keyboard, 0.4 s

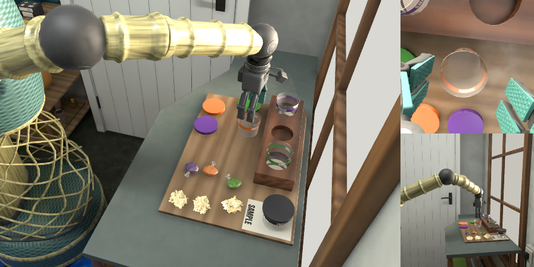R 161 712 810, 0 100 0, -44 0 -90, 86. Camera 1631, 0 71 70, 100 -1 0

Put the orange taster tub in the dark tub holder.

> d1 f37 w3
